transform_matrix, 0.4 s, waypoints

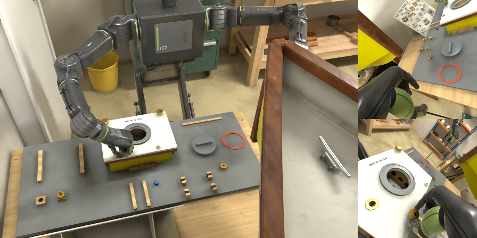R 543 -295 135, 1 0 -100, -11 99 0, 11, tips 15 28 125, 15 66 126, 6 43 74, -10 40 66, -22 39 60. L 498 296 190, 1 0 -100, -68 73 -1, 22, tips 15 -21 124, 15 -73 125, 7 -43 74, -10 -40 66, -21 -39 60. Base. Camera 1373 -308 1095, -69 18 -70, 25 97 1
right matrix: -0.994 -0.108 0.006 0.543 -0.108 0.994 0.005 -0.295 -0.007 0.004 -1.000 0.135; gripper: 0.011; thumb: 0.015 0.028 0.125; index: 0.015 0.066 0.126; middle: 0.006 0.043 0.074; ring: -0.010 0.040 0.066; little: -0.022 0.039 0.060
left matrix: -0.729 -0.685 0.007 0.498 -0.685 0.729 -0.002 0.296 -0.004 -0.006 -1.000 0.190; gripper: 0.022; thumb: 0.015 -0.021 0.124; index: 0.015 -0.073 0.125; middle: 0.007 -0.043 0.074; ring: -0.010 -0.040 0.066; little: -0.021 -0.039 0.060
base: 0.000 0.000 0.000

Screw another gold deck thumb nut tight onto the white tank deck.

right matrix: -0.991 0.135 0.004 0.542 0.135 0.991 -0.005 -0.296 -0.005 -0.004 -1.000 0.135; gripper: 0.000; thumb: 0.016 0.038 0.122; index: 0.016 0.056 0.123; middle: 0.006 0.043 0.072; ring: -0.010 0.040 0.064; little: -0.021 0.039 0.058
left matrix: -0.729 -0.685 0.006 0.497 -0.685 0.729 -0.003 0.296 -0.003 -0.007 -1.000 0.191; thumb: 0.015 -0.020 0.124; ring: -0.010 -0.041 0.065
